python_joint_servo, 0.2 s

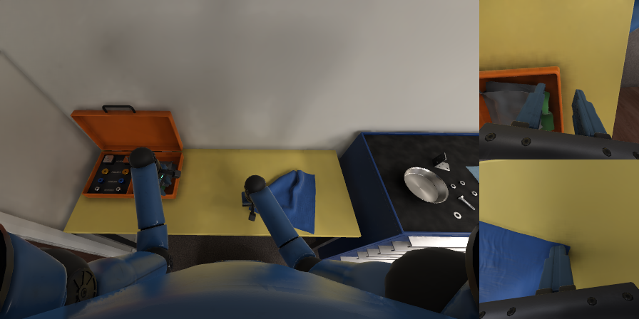R joints -26 1 88 0 -90 22, 405 -57 14, 0 -1 -100, -8 100 -1, 0. L joints 15 5 105 0 -109 60, 447 312 127, 0 0 -100, -96 26 0, 42. Torso joints 774. Base. Head 0 57. Camera 99 0 887, 54 0 -84, 0 -100 0
right.servo_j([-0.457, 0.023, 1.539, -0.007, -1.565, 0.380])
right.gripper.move(0.000)
left.servo_j([0.257, 0.082, 1.828, 0.000, -1.906, 1.046])
left.gripper.move(0.042)
torso.move(0.774)
base.move(0.000, 0.000, 0.000)
head.move(0.000, 1.001)

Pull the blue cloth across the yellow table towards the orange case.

right.servo_j([-0.512, 0.051, 1.501, 0.001, -1.550, 0.423])
left.servo_j([0.257, 0.083, 1.827, 0.000, -1.906, 1.046])
